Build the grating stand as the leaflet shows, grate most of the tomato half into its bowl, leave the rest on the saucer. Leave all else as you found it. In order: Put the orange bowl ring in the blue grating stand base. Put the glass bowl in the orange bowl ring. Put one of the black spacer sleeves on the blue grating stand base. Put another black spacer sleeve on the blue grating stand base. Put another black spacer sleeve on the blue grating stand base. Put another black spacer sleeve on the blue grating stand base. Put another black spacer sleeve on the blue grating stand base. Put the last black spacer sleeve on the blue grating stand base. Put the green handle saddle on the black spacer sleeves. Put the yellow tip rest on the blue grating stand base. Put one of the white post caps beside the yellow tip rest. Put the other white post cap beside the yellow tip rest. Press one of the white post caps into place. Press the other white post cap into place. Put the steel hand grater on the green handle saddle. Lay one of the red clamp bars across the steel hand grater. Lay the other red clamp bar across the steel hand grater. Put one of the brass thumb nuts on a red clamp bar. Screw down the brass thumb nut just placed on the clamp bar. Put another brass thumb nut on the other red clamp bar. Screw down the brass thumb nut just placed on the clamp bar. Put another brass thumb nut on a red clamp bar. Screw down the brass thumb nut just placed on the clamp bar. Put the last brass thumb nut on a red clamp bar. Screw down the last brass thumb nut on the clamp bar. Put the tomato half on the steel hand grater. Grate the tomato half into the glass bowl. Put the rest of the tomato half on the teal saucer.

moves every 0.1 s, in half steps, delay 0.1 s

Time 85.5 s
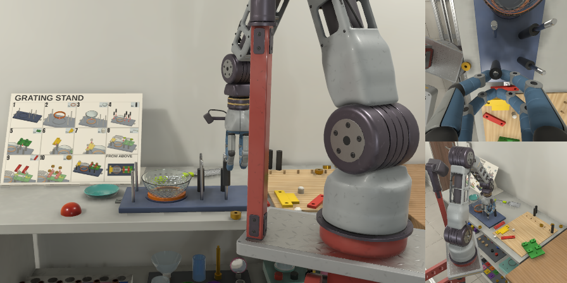C513 R515579539498600499494501600010t518487646i518513646m482506643r482495643e547443489

R500542500
R502534500
R502520500
R500510500
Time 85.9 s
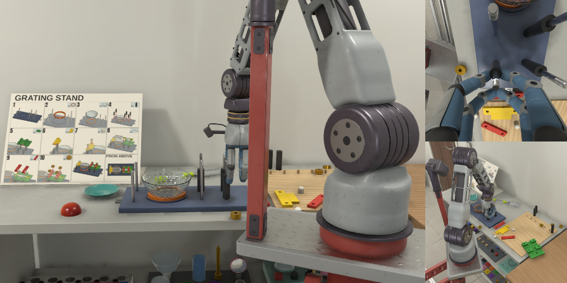C513 R515588539498600499494501600010t518487646i518513646m482506643r482494643e544446495

Rt500511495i500483492m500492496r500508496
hold
Ri500483493
R500502500500500500500t500509496i500487495m500493497r500506497
Rt500503499i500495499m500498499r500502499
Rt500499500i500501500m500501500r500499500
hold
